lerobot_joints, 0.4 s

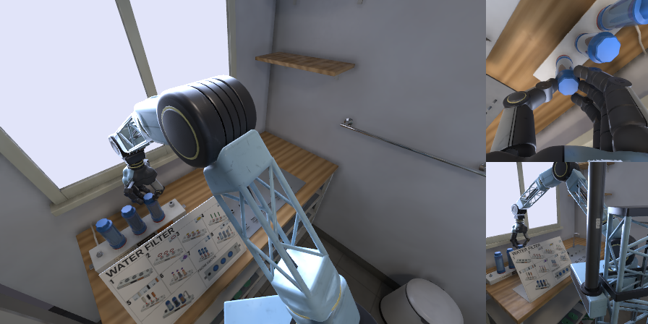R joints -44 34 3 88 1 54 -35, 576 546 1019, 2 8 -100, 16 98 8, 34, tips 0 -27 175, 30 20 177, 0 30 179, -30 20 177. Torso joints 475. Base. Camera 24 195 1636, 76 -8 -64, -10 -99 0
{"j1.pos": -43.7, "j2.pos": 34.5, "j3.pos": 2.9, "j4.pos": 87.6, "j5.pos": 1.2, "j6.pos": 53.9, "j7.pos": -35.3, "grip.pos": 22, "thumb_x.pos": 0.0, "thumb_y.pos": -27.0, "thumb_z.pos": 175.5, "index_x.pos": 30.3, "index_y.pos": 19.9, "index_z.pos": 176.6, "middle_x.pos": 0.0, "middle_y.pos": 29.9, "middle_z.pos": 178.8, "ring_x.pos": -30.3, "ring_y.pos": 19.9, "ring_z.pos": 176.7, "t1.pos": 475.2, "forward.pos": 0.0, "left.pos": 0.0, "turn_left.pos": 0.0}

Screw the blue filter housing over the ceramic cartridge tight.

{"j1.pos": -52.9, "j2.pos": 34.5, "j3.pos": -8.2, "j4.pos": 88.0, "j5.pos": 4.4, "j6.pos": 53.2, "j7.pos": 4.7, "grip.pos": 13, "thumb_x.pos": 0.0, "thumb_y.pos": -16.7, "thumb_z.pos": 172.3, "index_x.pos": 30.3, "index_y.pos": 20.4, "index_z.pos": 176.7, "middle_x.pos": 0.0, "middle_y.pos": 18.1, "middle_z.pos": 176.0, "ring_x.pos": -30.3, "ring_y.pos": 20.2, "ring_z.pos": 176.7, "t1.pos": 475.2, "forward.pos": 0.0, "left.pos": 0.0, "turn_left.pos": 0.0}
